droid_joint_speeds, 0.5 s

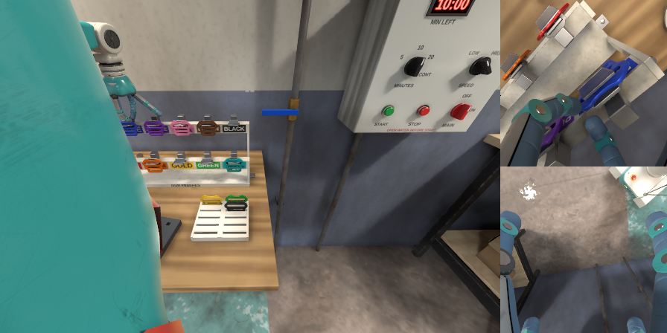R joints 87 42 -48 71 85 -115 -44, 537 -218 520, 0 0 -100, 0 100 0, 126, tips 0 -73 123, 72 0 123, 0 72 123, -72 0 123. L joints -31 70 31 70 73 -84 -72, 147 785 236, -1 5 -100, -82 57 3, 126, tips 0 101 103, 12 0 123, 0 -98 106, -12 0 123. Torso joints 663. Base. Head 55 35. Camera 127 72 455, 47 67 -57, 82 -57 0

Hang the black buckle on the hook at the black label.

[0.00, -0.01, 0.00, -0.01, 0.00, 0.00, -0.01, 0.00, 0.000, 0.000, 0.000, 0.000, 0.000, 0.000, 0.000, 0.000, 0.000, 0.000, 0.000, 0.000, -0.60, -0.32, 0.40, 0.92, -0.05, -0.03, 0.40, 0.00, 0.000, 0.000, 0.000, 0.000, 0.000, 0.000, 0.000, 0.000, 0.000, 0.000, 0.000, 0.000, 0.000, 0.000, 0.000, 0.000, 0.00, 0.00]
